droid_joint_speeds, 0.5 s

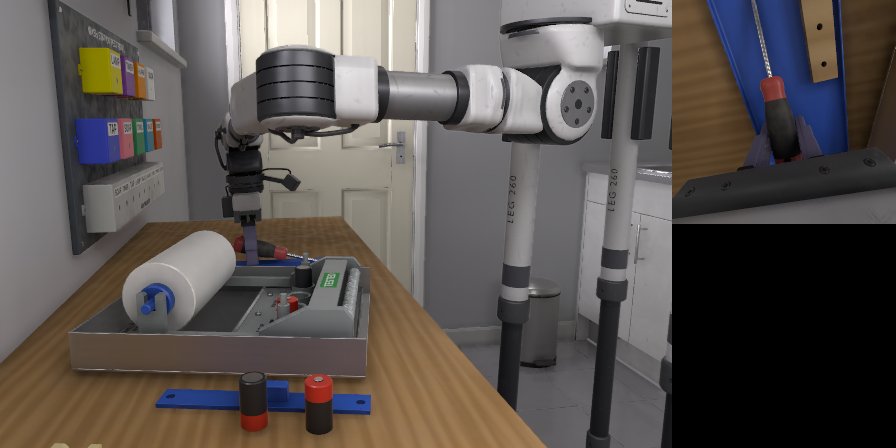R joints 1 93 99 103 86 81 97, 543 -390 32, -5 1 -100, 34 94 0, 31. Torso joints 675. Base. Camera 861 564 278, -45 -87 -19, -89 46 -1

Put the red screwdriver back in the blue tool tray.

[0.01, -0.01, 0.04, 0.01, 0.07, -0.03, -0.03, 0.63, 0.000, 0.000, 0.000, 0.000]
